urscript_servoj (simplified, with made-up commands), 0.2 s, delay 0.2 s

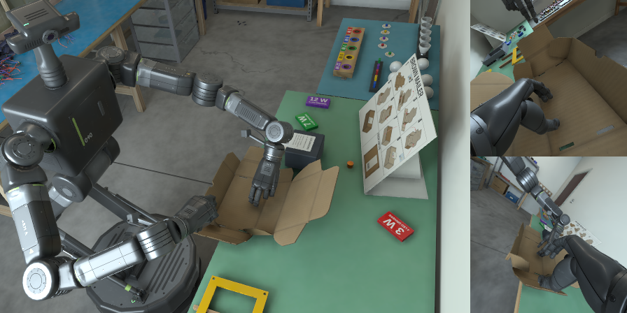R joints 49 42 -31 94 103 -71 -48, 497 -147 949, 8 40 -91, 19 89 41, 46, tips 15 16 124, 24 77 125, 6 77 125, -10 40 66, -22 39 60. L joints 76 14 -75 40 110 -77 -69, 574 69 819, -16 -2 -99, -1 100 -2, 46, tips 15 -16 125, 24 -77 125, 6 -77 126, -10 -40 66, -21 -39 60. Torso joints 261. Base. Camera 873 -703 1825, -30 64 -70, 94 34 -9
right: servoj([0.8556, 0.7391, -0.5436, 1.6329, 1.7964, -1.2442, -0.8422])
right: rq_move(134)
right: set_thumb([0.015, 0.016, 0.124])
right: set_index([0.024, 0.077, 0.125])
right: set_middle([0.006, 0.077, 0.125])
right: set_ring([-0.010, 0.040, 0.066])
right: set_little([-0.022, 0.039, 0.060])
left: servoj([1.3315, 0.2489, -1.3039, 0.6936, 1.9223, -1.3385, -1.2063])
left: rq_move(134)
left: set_thumb([0.015, -0.016, 0.125])
left: set_index([0.024, -0.077, 0.125])
left: set_middle([0.006, -0.077, 0.126])
left: set_ring([-0.010, -0.040, 0.066])
left: set_little([-0.021, -0.039, 0.060])
set_torso([0.261])
set_base([0.000, 0.000, 0.0000])

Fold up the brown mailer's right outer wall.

right: servoj([0.8909, 0.7334, -0.5373, 1.4612, 1.8971, -1.3744, -1.0419])
right: rq_move(135)
right: set_thumb([0.014, 0.017, 0.124])
right: set_index([0.024, 0.077, 0.126])
right: set_ring([-0.010, 0.040, 0.065])
right: set_little([-0.021, 0.039, 0.060])
left: servoj([1.3223, 0.2386, -1.3170, 0.6735, 1.9099, -1.3376, -1.2086])
left: rq_move(123)
left: set_thumb([0.014, -0.016, 0.124])
left: set_middle([0.005, -0.085, 0.129])
left: set_little([-0.021, -0.040, 0.059])
set_torso([0.259])
set_base([0.000, 0.000, -0.0003])
